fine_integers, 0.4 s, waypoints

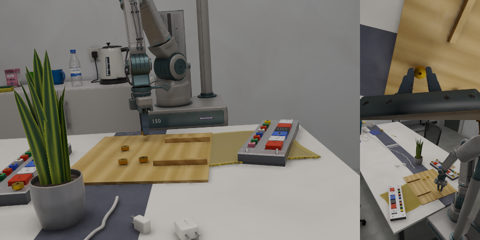R 386 -88 44, 0 0 -100, 95 32 0, 25. Base. Camera 1643 87 355, -97 -4 -22, -3 100 -7
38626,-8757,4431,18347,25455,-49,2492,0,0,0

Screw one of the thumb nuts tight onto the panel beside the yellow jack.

38255,-1872,8569,13655,28310,-78,0,-5,0,-4
